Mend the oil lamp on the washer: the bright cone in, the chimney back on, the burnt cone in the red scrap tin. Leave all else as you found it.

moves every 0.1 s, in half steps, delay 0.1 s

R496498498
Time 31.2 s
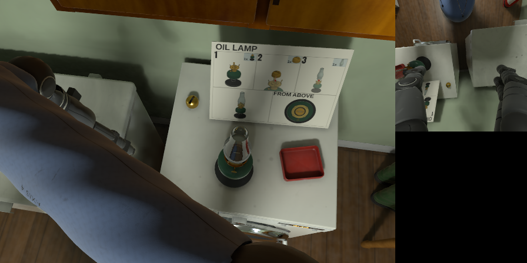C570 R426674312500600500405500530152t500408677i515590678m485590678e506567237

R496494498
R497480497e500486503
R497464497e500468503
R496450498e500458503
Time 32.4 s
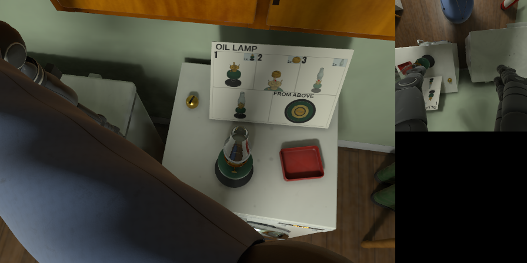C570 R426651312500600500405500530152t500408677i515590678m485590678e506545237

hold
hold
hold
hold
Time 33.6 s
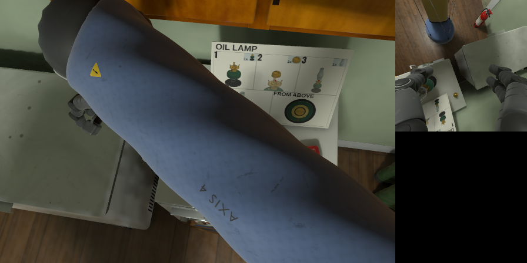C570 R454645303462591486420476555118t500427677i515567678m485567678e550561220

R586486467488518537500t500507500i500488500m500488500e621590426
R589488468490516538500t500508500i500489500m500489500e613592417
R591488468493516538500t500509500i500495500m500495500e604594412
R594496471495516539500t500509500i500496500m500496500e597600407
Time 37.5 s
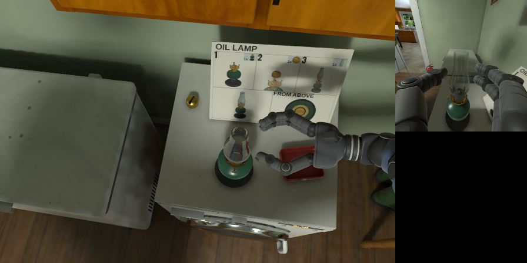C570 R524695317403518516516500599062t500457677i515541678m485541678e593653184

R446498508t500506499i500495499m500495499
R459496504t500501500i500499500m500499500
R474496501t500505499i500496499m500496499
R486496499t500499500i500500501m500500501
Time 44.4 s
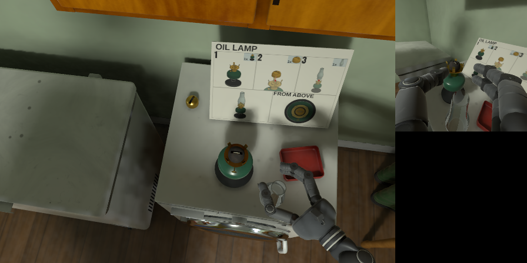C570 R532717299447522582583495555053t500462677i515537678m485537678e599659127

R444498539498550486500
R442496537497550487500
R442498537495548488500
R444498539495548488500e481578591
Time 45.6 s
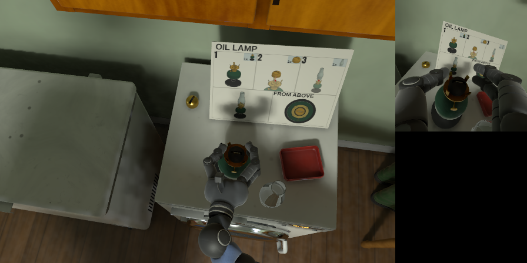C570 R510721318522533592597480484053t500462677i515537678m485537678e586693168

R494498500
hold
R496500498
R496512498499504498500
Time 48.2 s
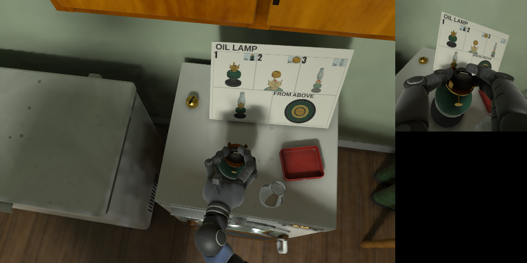C570 R510730318526533591596479481033t500471676i515521675m485534679e582700171

R496488498t500503500i500505502m500489498
R496476498t500502500i500505501m500490498
R497466497m500491498
R497464497m500492498
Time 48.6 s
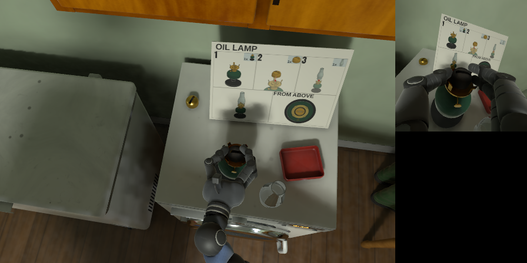C570 R510726318526533591596479481038t500469677i515526677m485533679e583699171

R497468497e512478495
R496472498
hold
Rt500505498
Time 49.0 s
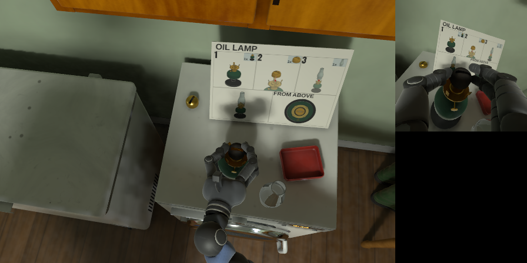C570 R510721318526533591596479481038t500469677i515526677m485533679e584696171

R496496498
hold
R499494498t500506499i500499500m500492498
R507488499498494501500m500491498e523462477
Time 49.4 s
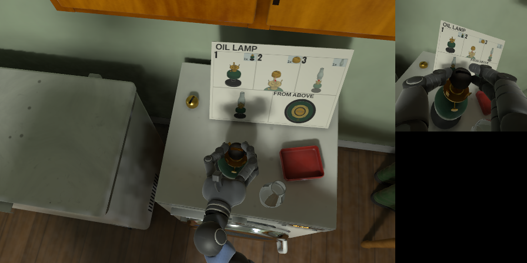C570 R510720318526533591596479481038t500469676i515526677m485533679e584696171

R517480501496490501500e535440464
R528482499493488501500t500507498i500498500m500490498e536438453
R547496499490482504500t500508498m500489498e535434440
R564508500487478503500t500509497i500497499m500488497e537426436
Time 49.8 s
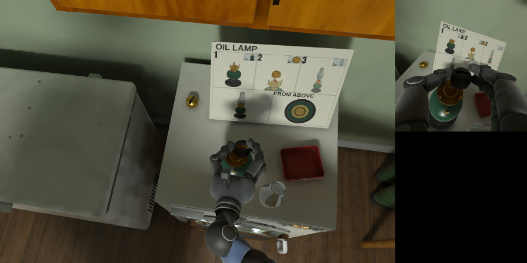C570 R516718320518537591597479490037t500470676i515524677m485533679e591685163

R578516501484474503500t500510497e534422438
R593518506481470503500i500498499m500487497
R607520507479466503500t500511498i500498500m500485497
R614518506477464501500t500510498
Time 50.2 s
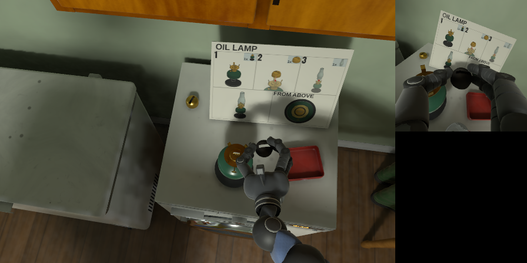C570 R534722321499547588597480512034t500471676i515522676m485533679e597670151

R613522505479464500500m500487497
R609532506480464499500t500507498i500501500m500487497e507468496
R596550506479464497500t500505498i500502500m500489497e503480521
R578568507480464496500t500504499i500503501m500490498
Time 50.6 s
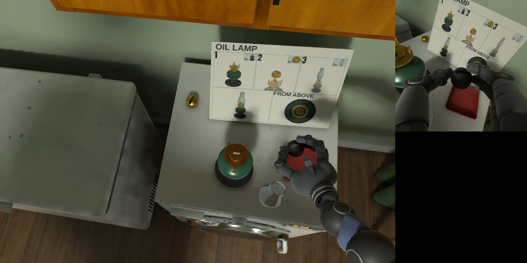C570 R557731323478559578590482539035t500471676i515522676m485534679e598663150

R555586505481464493500i500503501
R530594503482466492500t500506498i500501500m500489497
R511590501485470492500
R502570499488478492500t500507498
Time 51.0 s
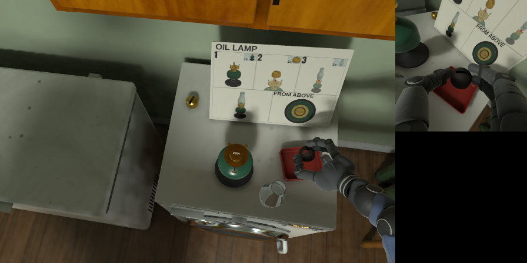C570 R565751324463569563576484563036t500470676i515524676m485533679e596668161

R499542498492486494500t500508498i500499500m500488497
R496516498495494497500t500510497i500498500m500487497
R496502498t500508498i500499500m500489497
R499496498t500504499i500502501m500491498
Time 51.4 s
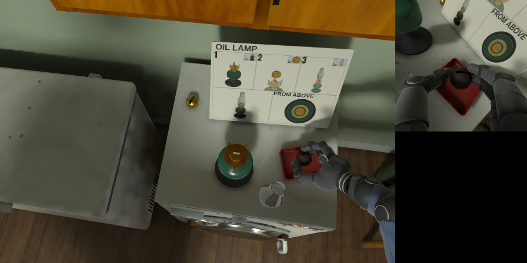C570 R565757324461572557572485568035t500470676i515522676m485533679e595669166

Ri500504501m500492498
hold
hold
hold
R500496500t500505499i500499500m500491498
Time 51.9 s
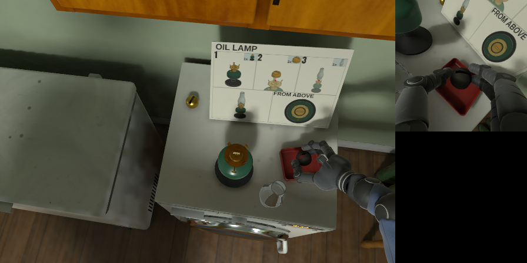C570 R565757324461572557572485568038t500469676i515526677m485533679e595669166

Re500496506
hold
hold
R496516501
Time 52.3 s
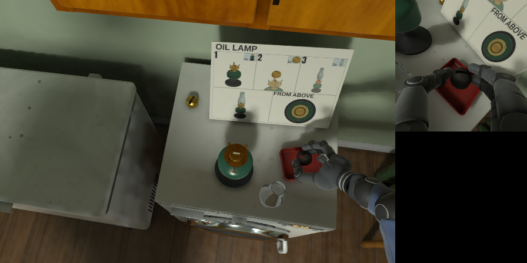C570 R565757324461572557572485568037t500469677i515525677m485533679e595668167

R497536503
R496546501
R497542500502500499500
R497530500
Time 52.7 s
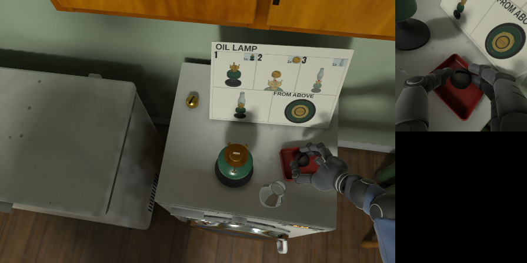C570 R565766325461572557572485568037t500469677i515525677m485533679e594672169

R496520498t500504499i500501500m500494499
R496508498t500501500i500501500m500498500
Rt500499500m500501500
R499496498t500498500i500502500m500502500
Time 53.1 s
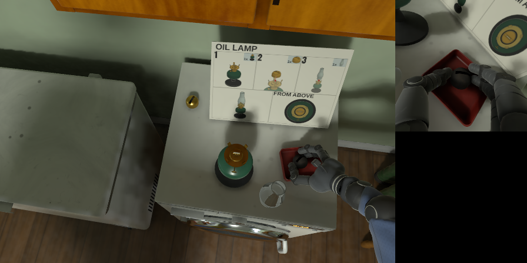C570 R565770325461572558572484568039t500468677i515526677m485534679e593674169

Rt500497500i500503500m500503500
Rt500497500i500503500m500503500
Ri500505500m500501500
Ri500505501m500498500
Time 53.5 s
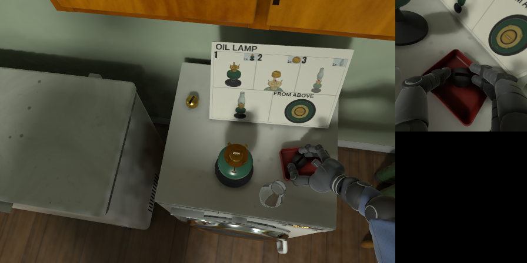C570 R565770325461572558572484568045t500465677i515529677m485537679e593674169

hold
Ri500503501
Rm500499499
Ri500501500
hold
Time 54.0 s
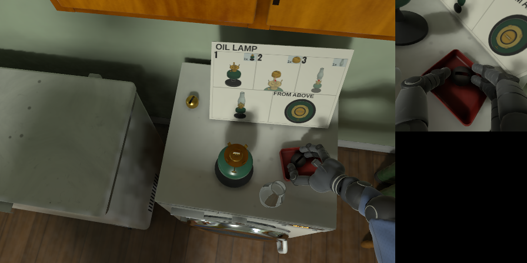C570 R565770325461572558572484568047t500465677i515533678m485534678e593674169

R499492498
R499474498
R497452500500502500500
R496428498501510502500e510474484
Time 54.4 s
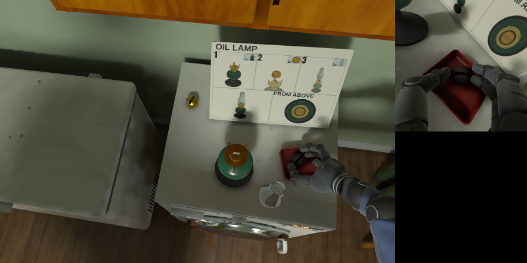C570 R565766325461572558572484568047t500465677i515534678m485534678e594672168

R493410498504518502500e513470470
R488398505504522502500e512472471
R480398517505524503500t500496500i500504500m500504500e507484483
R464420544505526503500t500495500i500505500e499494511
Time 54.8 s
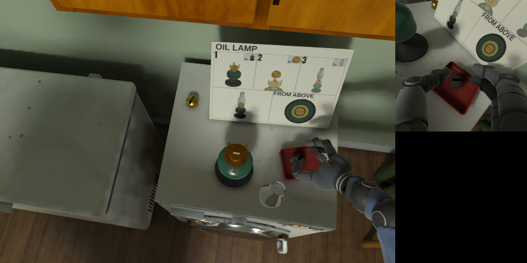C570 R564747326468570564580484557047t500465677i515534678m485534678e597666162

R446450566507526502500m500504500
R432472583506526500500
R429484586506526500500
R425490584506526500500
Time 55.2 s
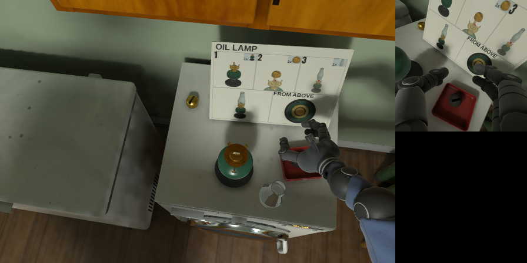C570 R553738340480567571590484540056t500460677i515538678m485538678e593670174

R425492581508526501500e466536580
R418492577508526501500e462534584
R412494572507528499500e455542585
R404496563507528496500e442572580
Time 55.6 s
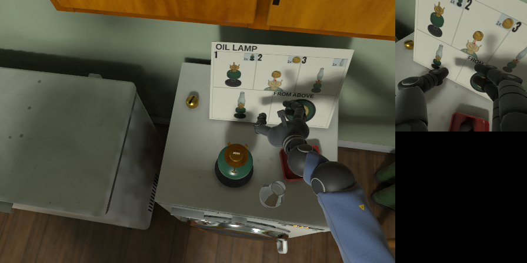C570 R538737358493564577596484522056t500460677i515539678m485539678e585678191

R399498554507526496500e426606570
R392504541507526499500e411626559
R389504531507526499500e397630555
R384504519507528496500e388632545
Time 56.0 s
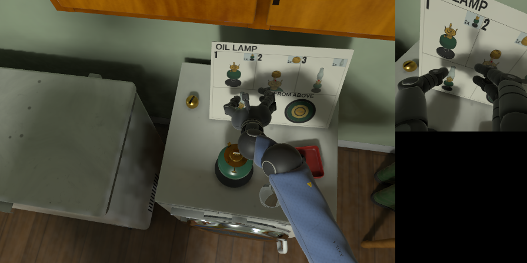C570 R517736368508560579599483502056t500460677i515539678m485539678e567701205

R383506512507528496500e385624539
R382508505507528496500e393598535
R382510502507528496500e412560542
R381512501506528495500e438510560
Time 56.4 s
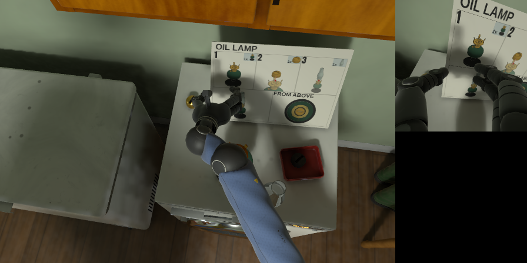C570 R494737371524557579597483483056t500460677i515539678m485539678e544722213

R388520505506528495500e456468581
R412544521508526493500e463442594
R442570534508526493500e451448590
R473582542506526495500
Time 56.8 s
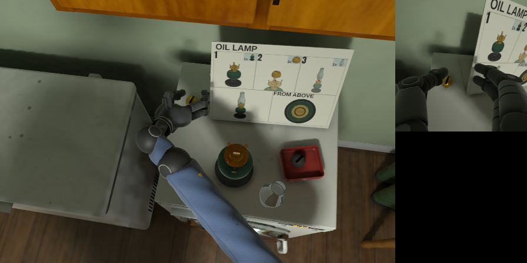C570 R474745374541553575591481463056t500460677i515539678m485539678e534714231

R492580542505522496500
R499564533503518497500e437510534
R497544521502512499500
R495522507
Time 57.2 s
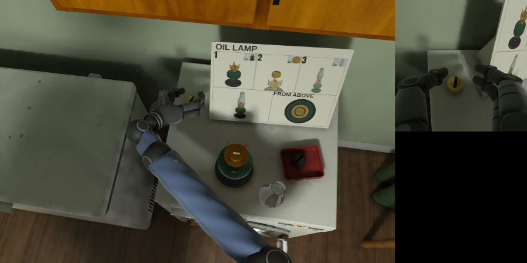C570 R473760382553550569584481449056t500460677i515539678m485539678e522713241

hold
R497498497500500500500
hold
R497502500
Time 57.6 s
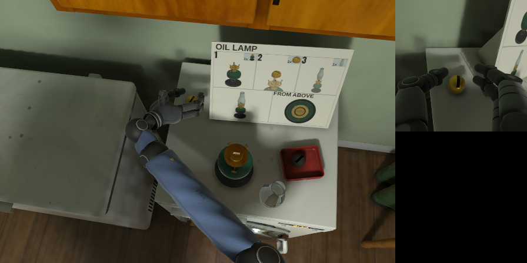C570 R473762383554549568583480448056t500460677i515539678m485539678e522713241

R498514501501500502500
R498528501
R498538501
R497538500
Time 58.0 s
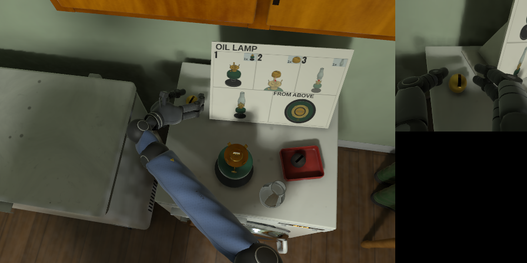C570 R473767383554549568583481448056t500460677i515539678m485539678e520715241

R496530498
R496518498
R497510497
Rt500504500i500496500m500496500
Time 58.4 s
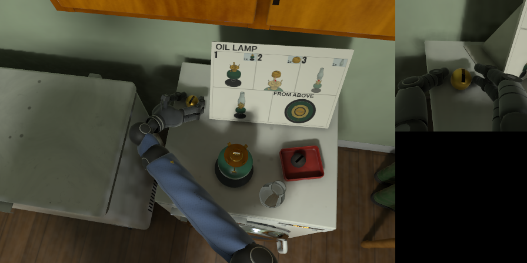C570 R473771384554549569583482447054t500462676i515539678m485539678e518716240

Ri500489500m500489500
Rt500505500
Rt500505500i500495500m500495500
Rt500501500i500497500
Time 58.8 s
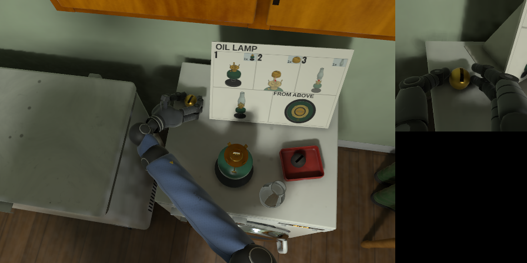C570 R472771384553549569583483447043t500464677i515529678m485530678e518716240

Rt500508498i500495498m500494498
R503508495t500516495i500488496m500487496
Rt500523493i500484495m500483495
Ri500488496m500483495
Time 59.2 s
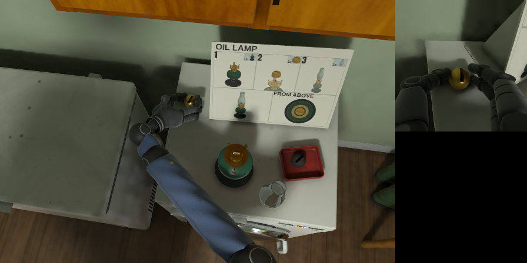C570 R473772384553549569583482448034t500468675i515519675m485530677e518716240

Ri500493498m500482495
Rt500517495i500498500
Rt500514496i500500501m500483496
Rt500513497i500502501m500484497
R502504496t500511497i500503501m500485497
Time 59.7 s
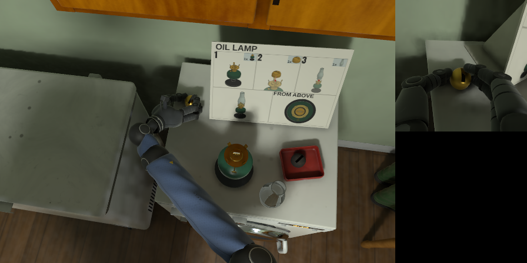C570 R472772384554549569583482448031t500469675i515515674m485531678e518716240

R502492496t500510498m500486497
R503480497t500508498i500502501m500486497
R502464499t500505499i500503501m500488497
R496458498t500501500i500506502m500491498
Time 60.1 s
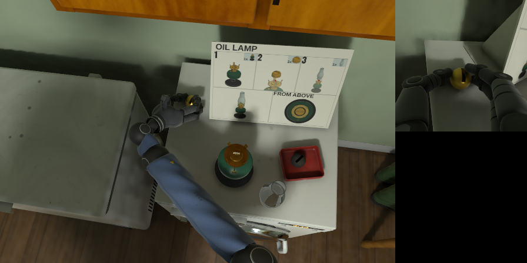C570 R473770383554549568583481448033t500470676i515517675m485532679e520715240

R496470498t500500501i500506502
Rt500501500
hold
Rt500504499
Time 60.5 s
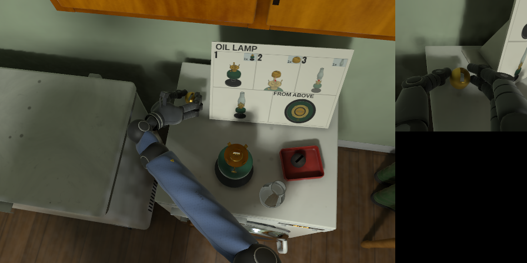C570 R473765383554549568583481448038t500466677i515523677m485530678e520715240

R496494498
R492478491500490500500
R488456484500478500500
R486430475500464500500t500505499
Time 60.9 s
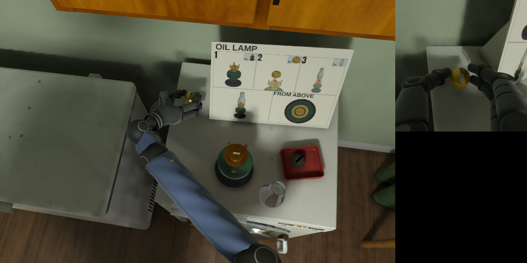C570 R472763382551549571586481452038t500466677i515523677m485530678e525715237

R479412470500454500500t500506498i500499499m500492498e569530421
R478402466500448500500t500508498i500498499m500491498e559548406
R478398466501446502500t500508498i500497499m500490498e538562403
R486406462501448502500t500510497i500497499m500488497e522564409
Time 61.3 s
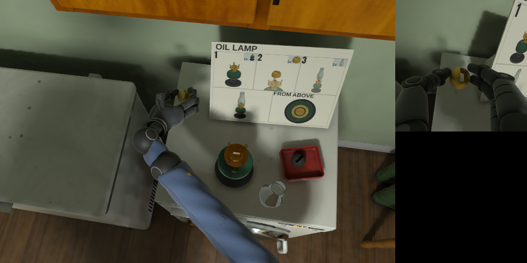C570 R467744376525550583597481483037t500467676i515522676m485530678e536723220

R494412460501450502500t500511497i500496499m500487496e516548425
R509422450501450502500t500510497i500498499e526528435
R527430439500450500500i500498500m500486497e548500442
R544444429498448501500t500509498e573474441
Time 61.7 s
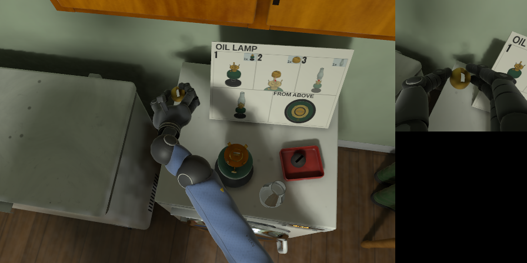C570 R467726367494549587597481517034t500468676i515519675m485531678e543729206

R560456423498446501500e592454435
R571474420497444503500t500508498i500501500m500488497e600444429
R576484420497442503500t500507499m500489497e594438428
R579488423497442503500t500506499i500502501
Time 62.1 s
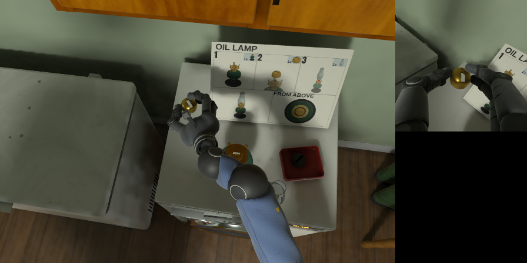C570 R479719351462548579583480552034t500468676i515518676m485531679e562719191

R580490422496442501500t500505499i500502501m500490497
R579488423497442500500i500502501
R579488423498442501500t500505499
R577488424497444503500
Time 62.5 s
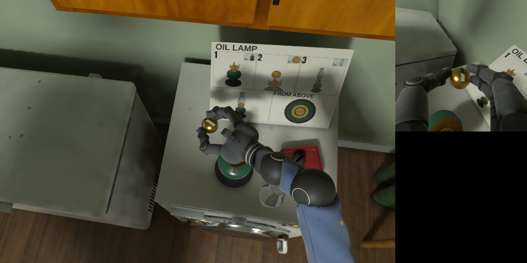C570 R496717334435549558556480581035t500468677i515520677m485531679e575706183

R574488430497446503500i500501500m500490498
R561496442497456503500e530428522
R537512463497474500500e525442510
R517518480499488498500e517462504
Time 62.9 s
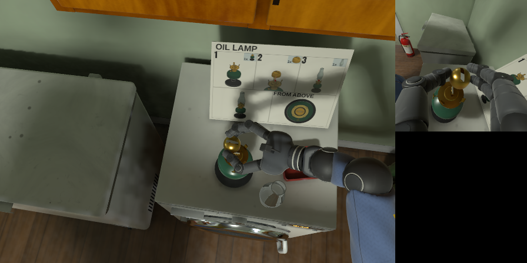C570 R510717321419548533527481594036t500467677i515521677m485531679e582693183

R503512492t500505499i500501500e507482505
Rt500502499i500502500m500492498
Rm500493498
hold
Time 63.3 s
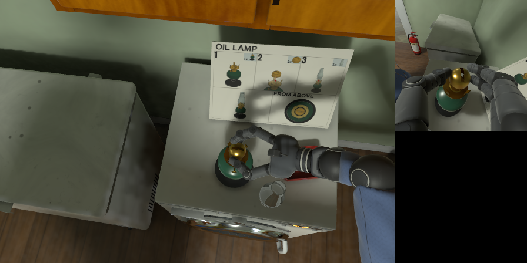C570 R511720319418549530524481595037t500466677i515523677m485530679e583690183

R496504498500498500500t500505499m500492498
R494518500500496500500t500507499i500499500e504486507
R494530500m500492498e507482505
R499532498t500507499i500498500m500491498e503494503
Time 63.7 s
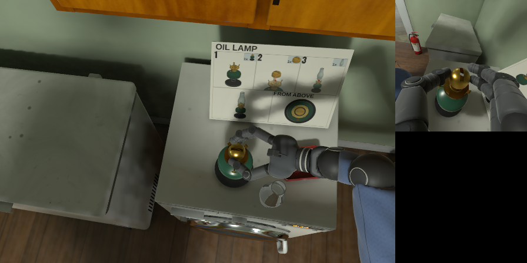C570 R511723319418549528522481596037t500467677i515523677m485530678e584688184

R497530497t500506499i500499500e497508503
R496522498t500505499m500492498e497508503
R496512498500500500500t500503499m500495499
Rt500501500m500499500
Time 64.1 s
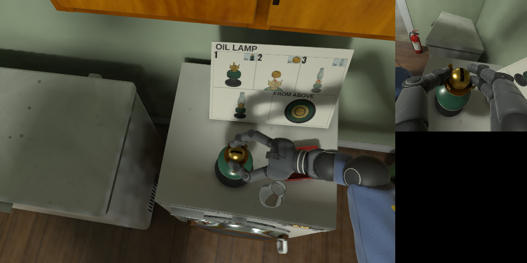C570 R511729319417549528522481596037t500467677i515522677m485530678e583690184

Rt500499500i500502500m500501500
Rt500497500i500504500m500503500
Rt500496500i500505500m500504500
Ri500504500m500504500
